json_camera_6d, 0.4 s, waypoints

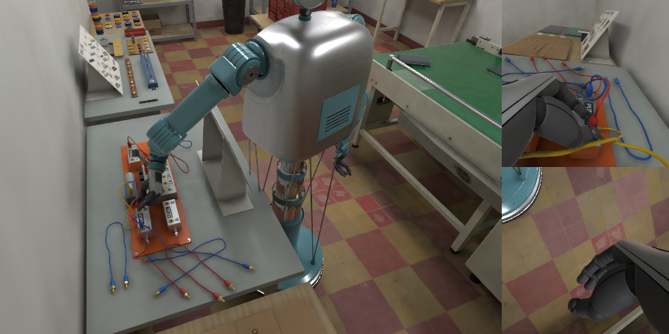R 504 35 1760, 59 79 18, -38 7 92, 25, tips 15 27 124, 21 67 125, 4 67 126. L -403 140 1218, -59 80 9, -62 -53 58, 2, tips 14 -34 125, 17 -56 127, 6 -45 63. Base. Camera 1795, 2 -75 -67
{"right": {"position": [0.504, 0.035, 1.760], "rotation": [-0.713, 0.610, -0.345, -0.384, 0.072, 0.921], "gripper": 0.025, "thumb": [0.015, 0.027, 0.124], "index": [0.021, 0.067, 0.125], "middle": [0.004, 0.067, 0.126]}, "left": {"position": [-0.403, 0.140, 1.218], "rotation": [-0.515, -0.291, -0.806, -0.619, -0.525, 0.585], "gripper": 0.002, "thumb": [0.014, -0.034, 0.125], "index": [0.017, -0.056, 0.127], "middle": [0.006, -0.045, 0.063]}, "base": [0.000, 0.000, 0.000]}

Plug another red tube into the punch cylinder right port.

{"right": {"position": [0.503, 0.035, 1.760], "rotation": [-0.713, 0.610, -0.345, -0.383, 0.072, 0.921], "gripper": 0.025, "thumb": [0.015, 0.027, 0.124], "index": [0.021, 0.067, 0.125], "middle": [0.004, 0.067, 0.125]}, "left": {"position": [-0.402, 0.141, 1.219], "rotation": [-0.518, -0.288, -0.805, -0.618, -0.524, 0.585], "gripper": 0.015, "thumb": [0.015, -0.026, 0.124], "index": [0.015, -0.068, 0.125], "middle": [0.006, -0.043, 0.071]}, "base": [0.000, 0.000, 0.000]}
